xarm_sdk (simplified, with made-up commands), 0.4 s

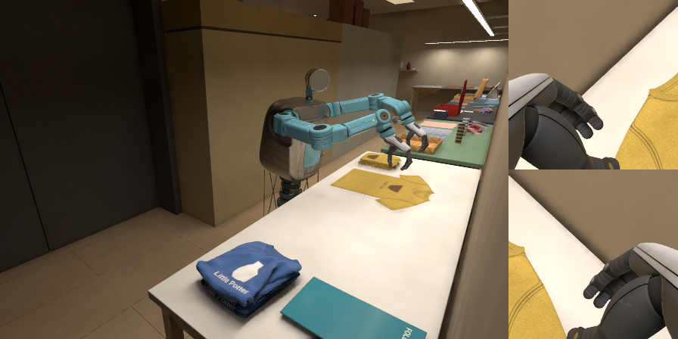R 626 -133 983, -4 0 -100, 100 -2 -4, 36, tips 15 21 125, 21 72 125, 4 73 125. L 627 193 984, -4 0 -100, -100 -1 4, 35, tips 15 -22 124, 21 -72 126, 4 -72 125. Base. Camera 911 -1473 1413, -60 73 -34, 78 63 -1
right.set_servo_cartesian([626.2, -132.8, 983.2, -177.6, 0.2, 89.1])
right.set_gripper_position(320)
right.move_thumb(14.7, 21.4, 124.6)
right.move_index(21.1, 72.4, 125.4)
right.move_middle(3.7, 72.6, 125.5)
left.set_servo_cartesian([627.4, 192.7, 983.8, 177.9, 0.3, -89.7])
left.set_gripper_position(313)
left.move_thumb(15.3, -21.8, 124.4)
left.move_index(21.0, -72.1, 125.6)
left.move_middle(4.0, -72.2, 125.1)
base.move(0.0, 0.0, 0.0)

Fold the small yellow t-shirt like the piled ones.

right.set_servo_cartesian([677.1, -118.6, 911.3, -179.9, 0.0, 85.7])
right.set_gripper_position(317)
right.move_thumb(14.9, 21.7, 124.6)
right.move_index(21.1, 72.0, 125.3)
right.move_middle(3.8, 71.8, 125.5)
left.set_servo_cartesian([678.9, 210.7, 911.9, 180.1, -0.2, -86.2])
left.set_gripper_position(316)
left.move_thumb(15.4, -21.5, 124.5)
left.move_index(21.0, -72.3, 125.7)
left.move_middle(4.0, -71.6, 125.0)
base.move(-0.1, -0.1, 0.0)
